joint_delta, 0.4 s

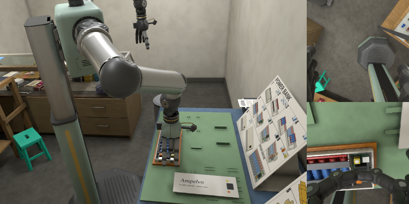R joints 84 92 -114 129 -65 -18 -118, 286 -417 67, 0 1 -100, -48 -88 -1, 0, tips 0 -9 128, 23 81 143, 0 4 130, -23 85 141. L joints -28 133 30 129 -61 25 -113, 415 298 302, 0 0 -100, 0 -100 0, 126, tips 0 76 145, 23 -74 147, 0 -74 147, -23 -74 147. Torso joints 796. Base. Camera 0 -1123 735, 26 83 -50, 94 -34 -7

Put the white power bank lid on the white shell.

R500499501499499501500503t500493507i500498502m500506506r500495503 B500500500
